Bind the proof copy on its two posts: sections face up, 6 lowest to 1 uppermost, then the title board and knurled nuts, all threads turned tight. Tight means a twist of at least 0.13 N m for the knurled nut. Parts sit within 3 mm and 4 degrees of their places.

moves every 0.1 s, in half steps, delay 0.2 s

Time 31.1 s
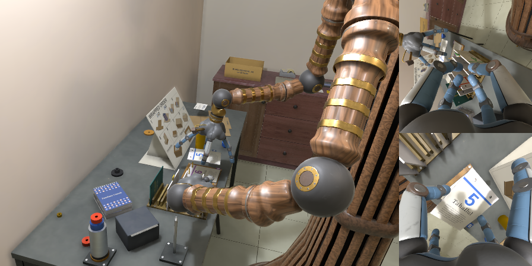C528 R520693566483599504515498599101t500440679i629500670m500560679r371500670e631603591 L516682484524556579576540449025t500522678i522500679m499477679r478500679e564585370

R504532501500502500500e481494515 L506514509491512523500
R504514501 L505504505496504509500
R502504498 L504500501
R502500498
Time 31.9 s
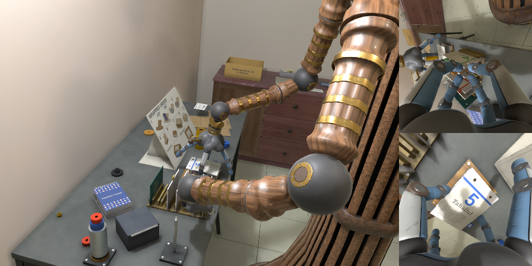C528 R520704566485599506524498597101t500440679i629500670m500560679r371500670e625603594 L517687485518567572557553437025t500522678i522500679m499477679r478500679e561582368

hold
hold
L504498501
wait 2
R501498504499500496500 L503502507
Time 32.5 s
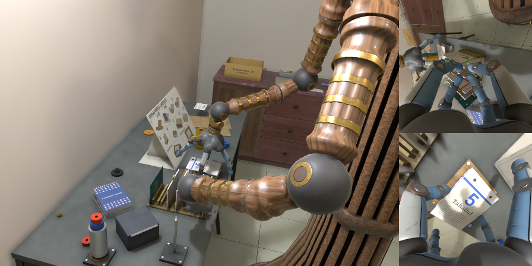C528 R520704566485599506524498597101t500440679i629500670m500560679r371500670e625603594 L517687486518567572557552437025t500522678i522500679m499477679r478500679e561582368

R501498506498500491500 L504506511
L504514519
R502502500 L506520524
R502506502 L509520526
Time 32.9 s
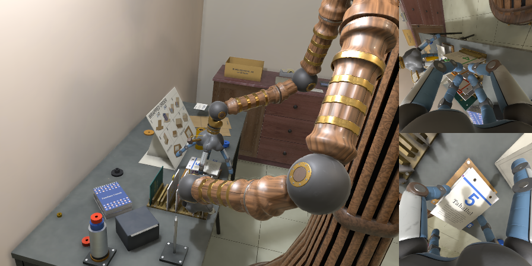C528 R520704566488599505524498597101t500440679i629500670m500561679r371500670e624603593 L518688487518567572557552437025t500522678i522500679m499477679r478500679e561583369

R502510500 L509518524t500498500i497500500m501503500r503500500
R502514500 L509516518t500496500i495500500m501505500r505500500
R502516498 L506510511t500496500i495500500m500505500r505500500
R502516498 L503504507t500496501i494500500m500505500r506500500
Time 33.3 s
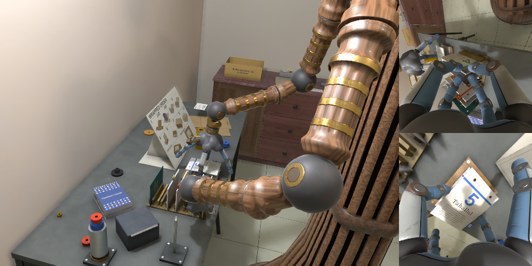C528 R520705567489599505524498597101t500440679i629500670m500560679r371500670e623603592 L519692492518567572558552437024t500522678i522500679m500478679r478500679e561586374

R502516500 Lt500496501i494500500m500505500r506500500
R502516500 Lt500495500i494500500m500506500r505500500
R504516501 Lt500498499i496500498m500504498r504500498
R502514500 Lt500491494i486500491m500513491r514500491
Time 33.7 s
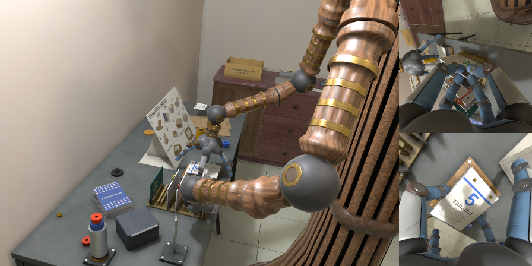C528 R520709566489599505524498597101t500440679i629500670m500560679r371500670e622604591 L519694494518567572557552437013t500517679i516500680m500484679r484500680e560588376

R502512500 Lt500485490i478500484m500522485r523500484
R502508500 Li478499485r522500485
R502504500 Lt500483489i475499482m501525483r526501482
Lt500483488i474499481m501526481r527501480
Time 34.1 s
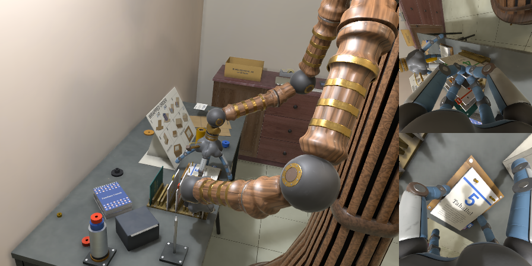C528 R520713566489599505524498597101t500440679i629500670m500560679r371500670e622604589 L519694494518567572557552437006t500513678i512501678m499487677r488500678e560587376

Lt500482488i473498481r528501480
hold
hold
hold
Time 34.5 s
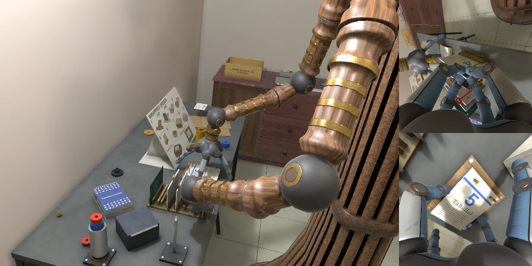C528 R520713566488599505524498597101t500440679i629500670m500561679r371500670e622604589 L519694494518567572557552437005t500512677i511501677m499488677r488499677e560587376

hold
hold
Rt500502500m500497500 L502492500
Rt500501500m500499500 L502480500
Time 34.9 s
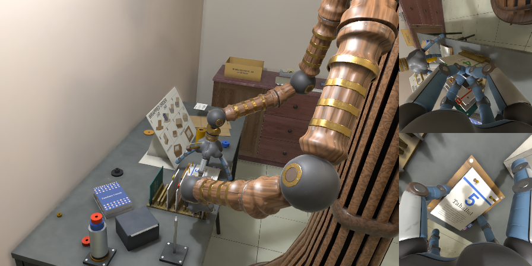C528 R520713566488599505524498597101t500440679i629500670m500561679r371500670e622604589 L519694494518567572557552437005t500512677i511501677m499488677r488499677e560587376

Rt500499500m500501500 L502454498
Rt500498500m500501500 L502428500t500483489i474497481m502526482r528502480
Rt500497500m500502500 L502410500
R502498500t500496500m500503500 L504402501
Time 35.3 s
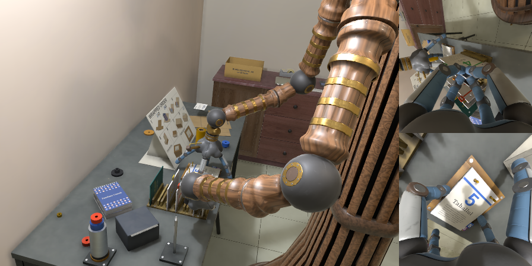C528 R520713566488599505524498597102t500440679i629500670m500562679r371500670e622604589 L519689494517567572558552437005t500512677i511501677m499488677r488499677e560585373

R502490500t500490500i507500495m500507499r493500496 L502406500502502498500e481460462
R502474500i512500492r488500492 L502418502e483466470
R502438500t500495500i512500491m500504500r488500491 L502446502503498494500e493482484
R502406500500498500500t500499500i510500493r491500493 L502470500505494487500
